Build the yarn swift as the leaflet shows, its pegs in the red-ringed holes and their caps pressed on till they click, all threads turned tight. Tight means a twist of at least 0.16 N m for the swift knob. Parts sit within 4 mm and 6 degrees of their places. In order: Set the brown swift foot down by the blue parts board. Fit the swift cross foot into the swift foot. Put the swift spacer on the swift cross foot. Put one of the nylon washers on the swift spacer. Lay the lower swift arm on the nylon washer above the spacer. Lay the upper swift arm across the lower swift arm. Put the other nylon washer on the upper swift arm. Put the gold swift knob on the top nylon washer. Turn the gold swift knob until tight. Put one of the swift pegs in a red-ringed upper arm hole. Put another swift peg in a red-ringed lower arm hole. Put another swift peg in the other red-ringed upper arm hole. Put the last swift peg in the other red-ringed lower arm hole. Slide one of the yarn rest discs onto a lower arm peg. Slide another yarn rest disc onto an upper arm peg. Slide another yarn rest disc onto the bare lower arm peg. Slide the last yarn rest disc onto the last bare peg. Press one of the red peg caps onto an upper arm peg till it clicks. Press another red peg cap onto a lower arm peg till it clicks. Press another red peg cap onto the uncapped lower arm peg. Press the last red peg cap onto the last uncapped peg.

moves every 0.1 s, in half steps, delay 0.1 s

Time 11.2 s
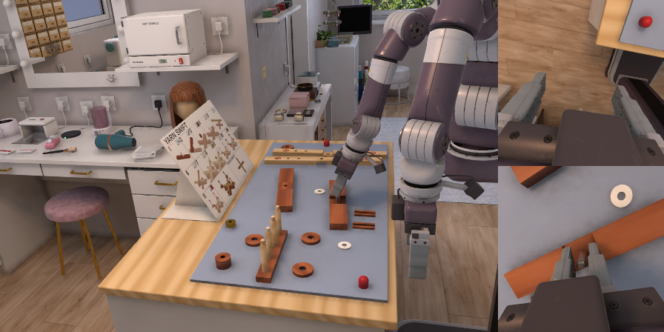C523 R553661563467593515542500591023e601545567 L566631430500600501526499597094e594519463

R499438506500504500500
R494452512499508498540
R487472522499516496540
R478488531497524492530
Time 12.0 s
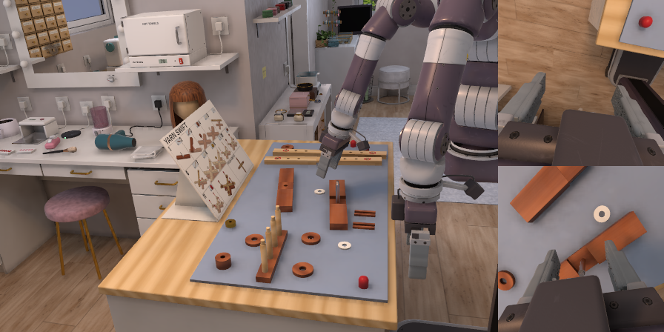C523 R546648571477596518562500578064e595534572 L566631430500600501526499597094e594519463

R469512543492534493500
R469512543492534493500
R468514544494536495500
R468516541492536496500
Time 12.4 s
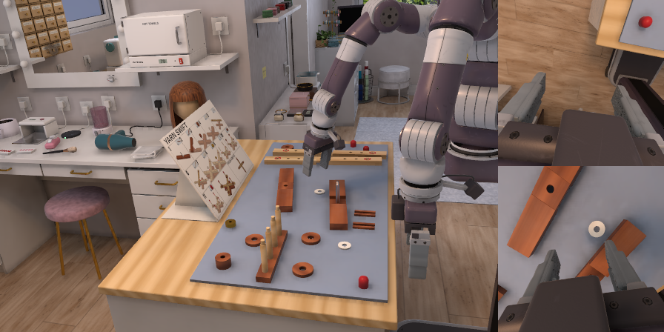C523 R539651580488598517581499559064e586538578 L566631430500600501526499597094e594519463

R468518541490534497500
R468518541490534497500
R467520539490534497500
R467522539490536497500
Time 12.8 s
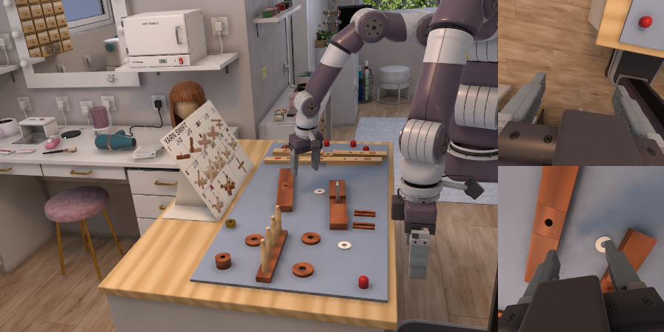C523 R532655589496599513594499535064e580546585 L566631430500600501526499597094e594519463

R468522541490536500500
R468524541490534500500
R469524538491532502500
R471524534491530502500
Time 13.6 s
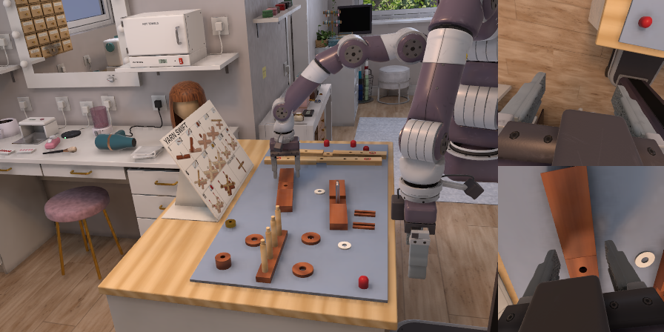C523 R518665603502600500600498490064e572564598 L566631430500600501526499597094e594519463

hold
hold
hold
hold
R504496502
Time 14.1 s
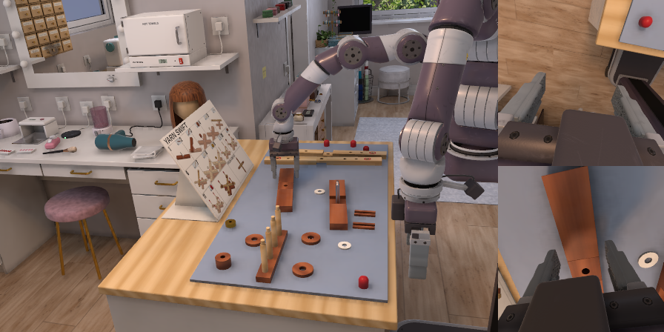C523 R518666603501600499599499489064e572565598 L566631430500600501526499597094e594519463

hold
hold
hold
R500508503
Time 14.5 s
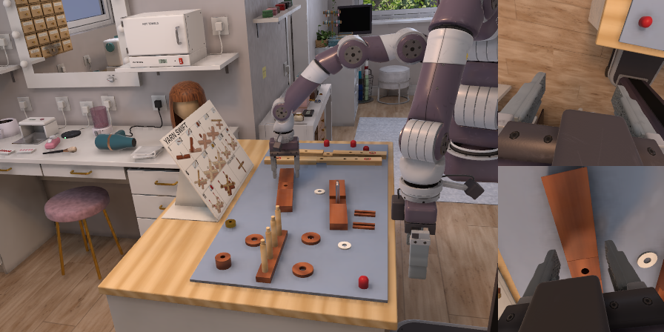C523 R518665603501600499599499489064e572564598 L566631430500600501526499597094e594519463

R500518503
R502524503
R501526502
R501522502
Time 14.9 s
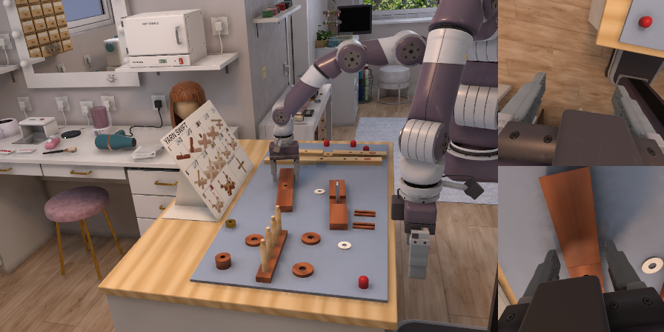C523 R518670604501600499599499489064e571568598 L566631430500600501526499597094e594519463

R503514500
R503506500
hold
hold
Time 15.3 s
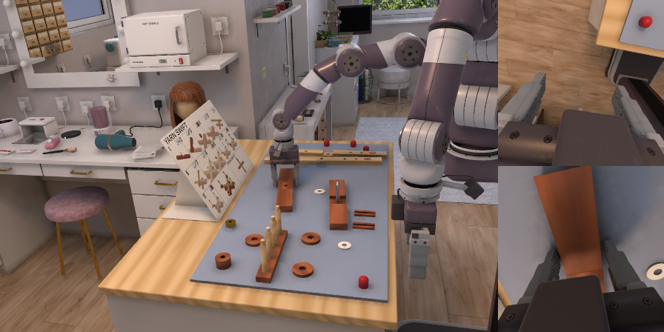C523 R518673604501600499599499489064e571571598 L566631430500600501526499597094e594519463

R501498502500500500460
R501498502500500500460
R501498502500500500460
R503498500500500500490
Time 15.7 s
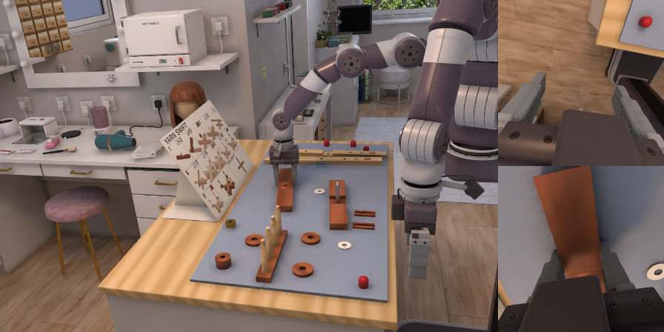C523 R518673604501600500599499489049e571571598 L566631430500600501526499597094e594519463

R504494502500500500490 L500498503500500500460
R504482499500500500490 L488500511501498502500
R506466498501496502500 L474504522500494503500
R511448492500486500500 L453508537501490504500
R517436485499476498500 L434508551502486506500
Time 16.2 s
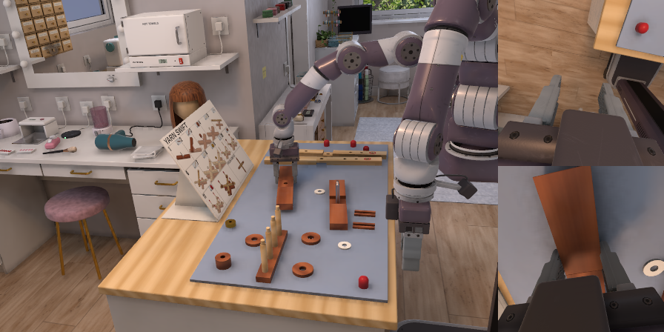C523 R518669603501600500600499491049e571567598 L563631432500600501524499597054e593519464

R520434480499468498500 L420508559500482507500
R525442477500464500500 L413506564502482509500
R525448477500464500500 L410506567502482509500
R525454477499464498500 L410504567502482509500
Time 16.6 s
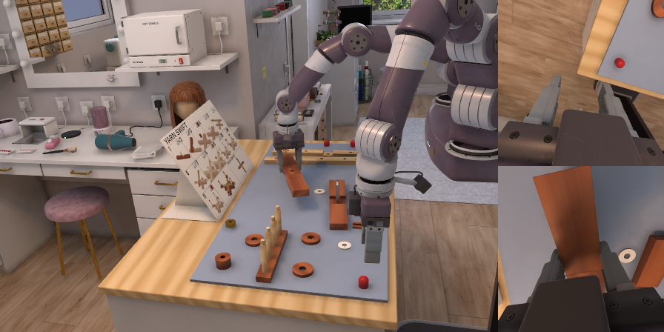C523 R522657599500600500599500513049e575554595 L546633444496600501512499599054e584521469

R525460477499464498500 L410504567500482510500
R525464477499464498500 L410506567500480510500
R525468477499464498500 L410506567500480510500
R525472477499464498500 L410508567502482509500
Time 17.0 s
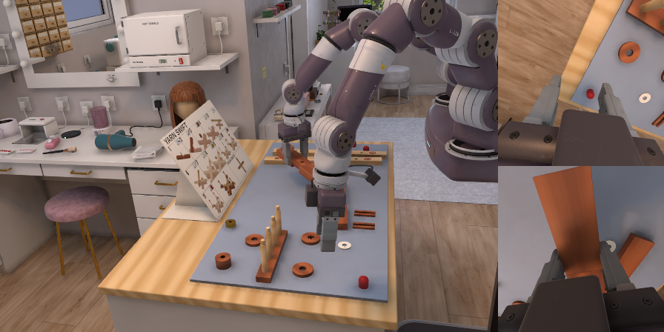C523 R527648594500600500592500539049e579544592 L527635458491600499498500600054e574525477

R525476477497464500500 L410512564500482510500
R524480475497464500500 L410516564500482510500
R525484477499466498500 L411520565500482510500
R525488477500466500500 L413526564500482510500
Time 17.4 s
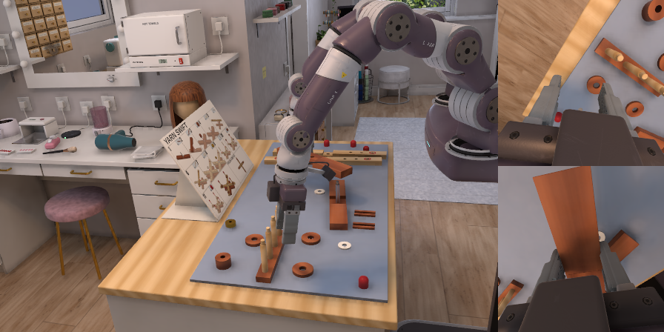C523 R532643588500600500577500563049e583538589 L507639472486599497484500599054e564533484

R525490477500464500500 L415532560500482510500
R525494477499464498500 L417538559499484508500
R527498475499466498500 L421548558499484508500
R525502477499466498500 L426554555497484510500
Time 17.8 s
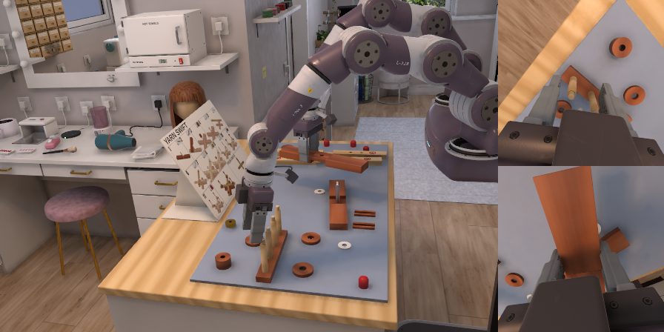C523 R537642583500600500557500582049e586535586 L488646485482598494470500596054e553546493

R525506477499464498500 L433556547497486510500
R525510477500464500500 L442556540499488508500
R523512478500468500500 L460546530499492506500
R522514479499472498500 L475532521499496506500
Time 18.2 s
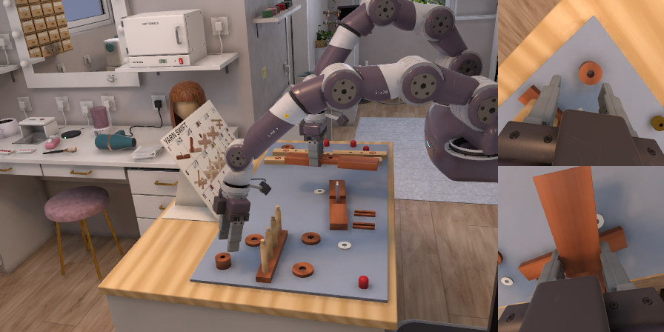C523 R542643578500600500533500594049e588534583 L473659495479597490460500592054e545566500

R517510485497480500500 L487514510
R511508492497486500500 L497502502500500503500
R508502497
R504500499500498500500
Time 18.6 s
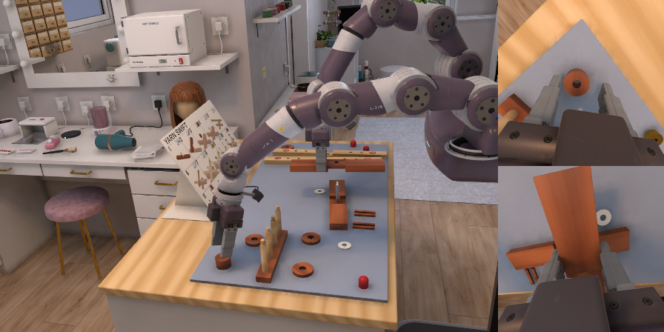C523 R545646574501600499517501599049e588534581 L469664498477597490458500591054e544574501

hold
hold
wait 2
L504496502
L504494502
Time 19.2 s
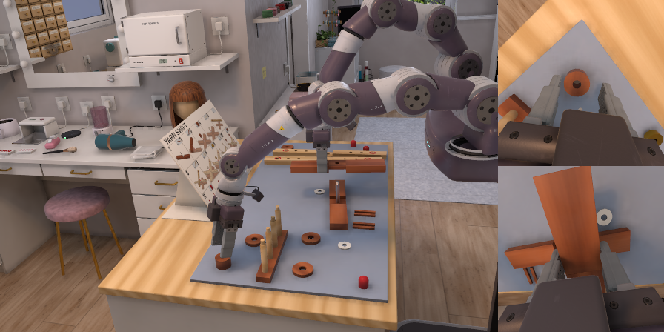C523 R545647574500600499516501599049e588534581 L469664498477597490458500591054e544574501

L504494502
hold
hold
R502502489 L506508498
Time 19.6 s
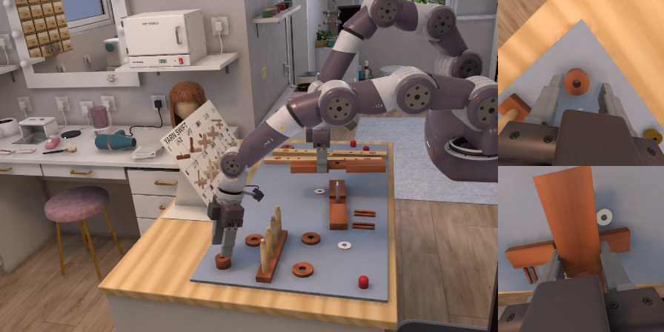C523 R545647574500600499516501599049e588534581 L469663498477597490458500591054e544574501

R498510474 L508518494
R496518461 L507528492
R494522455 L505532496
R498524467 L503526500
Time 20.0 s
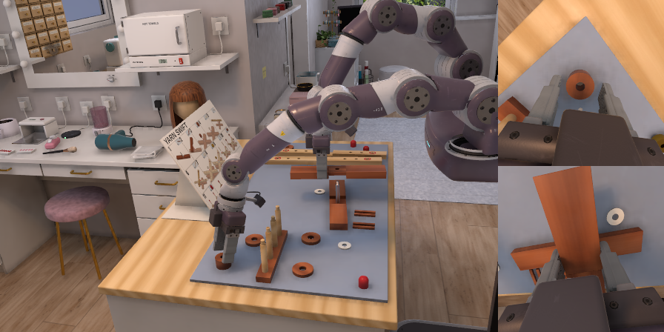C523 R544650567501600500516500599049e587537578 L470668497477597490458500591054e544576501

R500526483 L501516502
R504526495
R503526500 L504498502
R503534500
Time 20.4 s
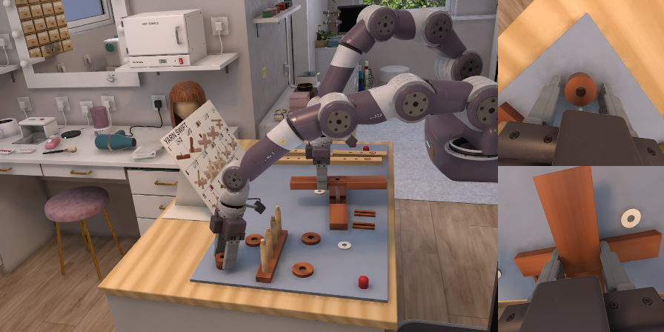C523 R543656564501600499516501599049e584542574 L470672497477597490458500591054e544581501

R503542500
R501540502 L503498500
R501536502
R503532500
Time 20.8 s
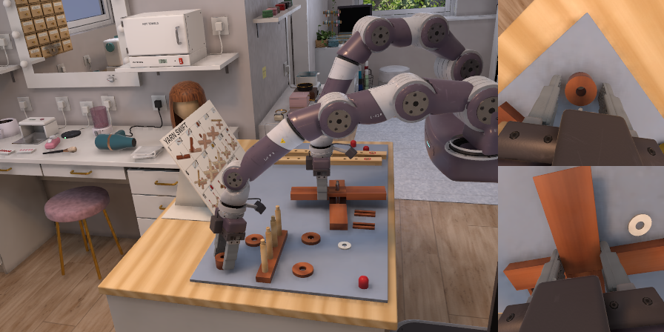C523 R543665564501600499516501599049e581549574 L470672497477597490458500591054e544580501

R503528500
R503524500
R503516500
R503508500
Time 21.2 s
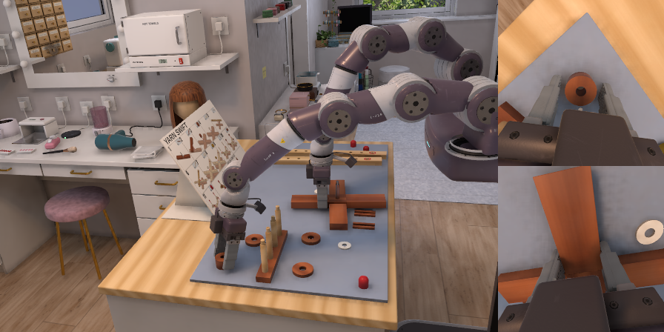C523 R543672564501600499516501599049e579554573 L470672497477597490458500591054e544580501

hold
R504498502
hold
hold
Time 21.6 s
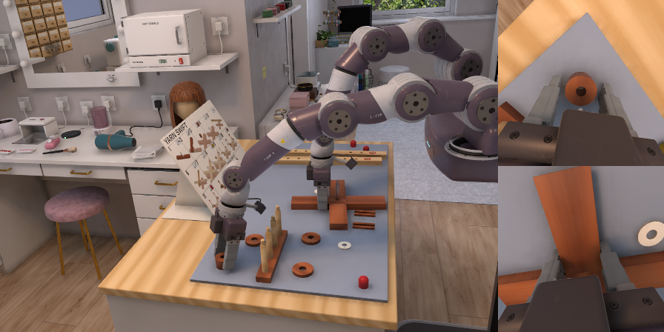C523 R543673564500600499516501599049e579555573 L470672497477597490458500591054e544580501

hold
R503498500500500500512 L504496502500500500460
L504496502500500500460
L503498500500500500460
L503498500500500500490
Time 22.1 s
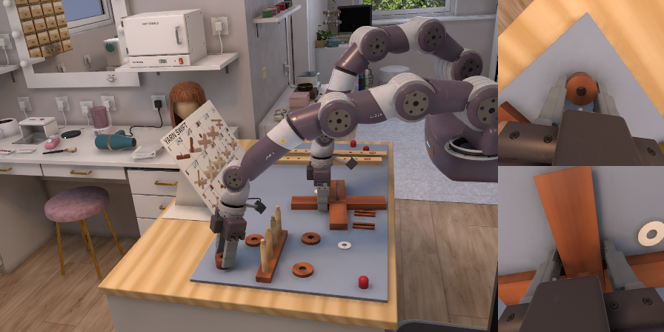C523 R543673564500600499516501599061e579555573 L470672497477597490458500591039e544580501

R501490502 L504488502500500500490
R501474502 L504472502500500500490
R503462508500500500489 L509450506
R506460518 L521428515
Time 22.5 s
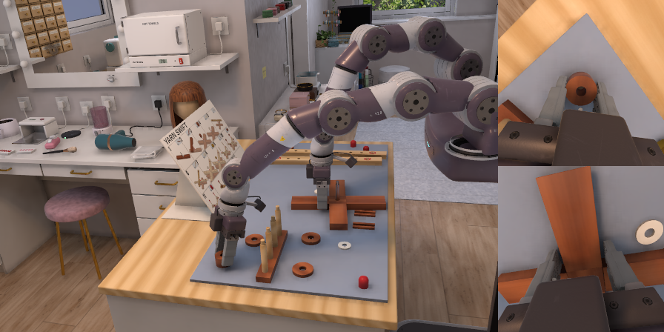C523 R543670564500600499516501599061e580553573 L470669497477597490458500591039e544578501

R508462541 L536418528500504500500
R509468570500502500500 L552418541499506498500
R510474592500504500500 L566428553499508498500
R513480605500504500500 L575442561500508497500
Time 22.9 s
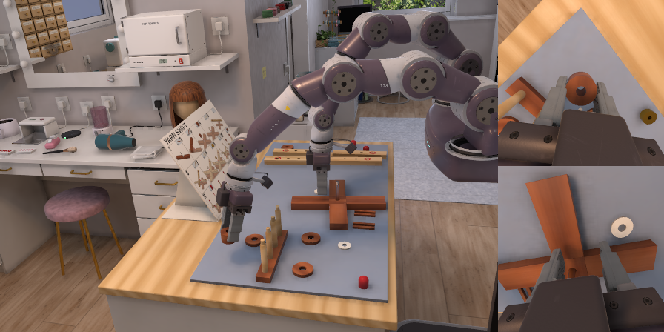C523 R544662572500600499516501599050e582546579 L477653502476596490461500592039e548558504

R515486611502504499500 L579454563500508497500
R515490611502504499500 L583464565500510497500
R516494613502504499500 L586472566500510497500
R514496614502506499500 L587478567500510497500
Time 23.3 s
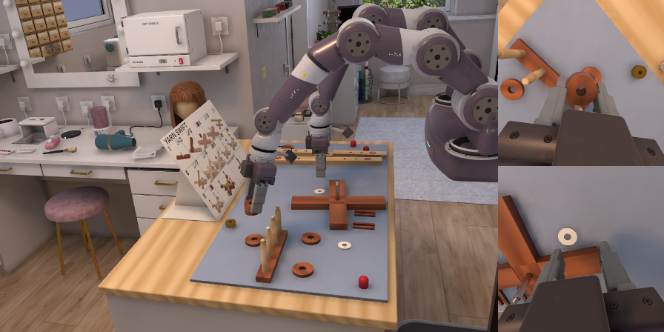C523 R547659595500600498519501598050e584542594 L493643515475596491467500594039e558540511

R513498615 L588484569500510497500
R513502612503504500500 L588488569500510497500
R515504611504504499500 L588492569502510499500
R513506612504506499500 L589496571502510499500
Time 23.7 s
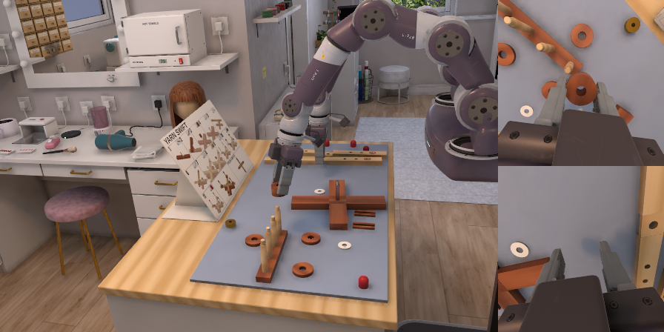C523 R549659620500600498522502597050e586543609 L512639530475597493474500597039e569531518

R513508612 L589500571500510497500
R515512611502504499500 L588504569500510497500
R512516608502504499500 L590506568502512499500
R511520599503504500500 L590508568502512499500
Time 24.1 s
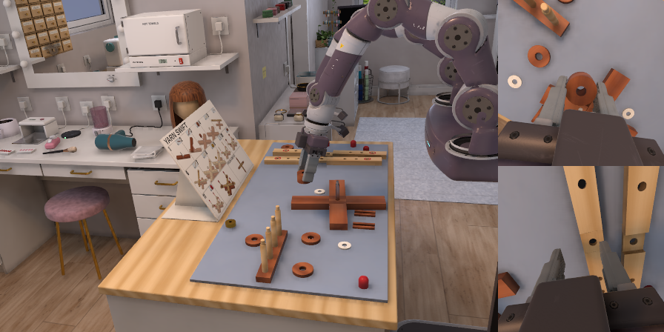C523 R552661644501600499526501597050e588548624 L531639545474597495481500598039e580527526

R511520582503504500500 L586510566500510497500
R508516558 L580514561500508497500
R505510534 L566514549502508499500
R501504512 L547510533502506499500
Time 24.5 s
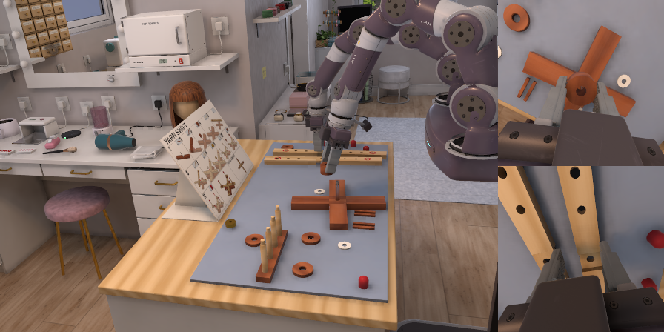C523 R554665662501600499528501596050e590556634 L549641559474597496488501599039e590527533

L529506519
L515504507502502499500
L504500499
hold
